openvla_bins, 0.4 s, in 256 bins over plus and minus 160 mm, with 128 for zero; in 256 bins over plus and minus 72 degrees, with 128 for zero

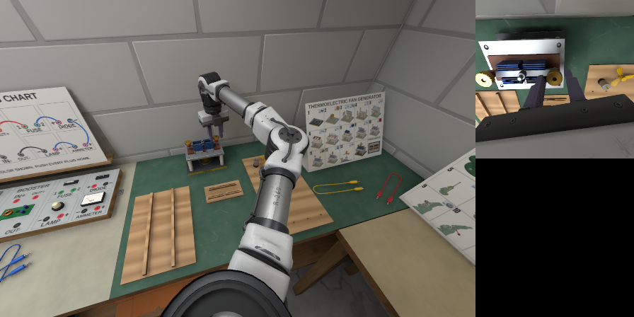R -94 -97 756, 0 72 69, 89 -32 33, 35. Base. Camera 590, 0 -72 -69

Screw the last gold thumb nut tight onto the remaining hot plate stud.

128 128 128 128 128 128 49 128 128 128
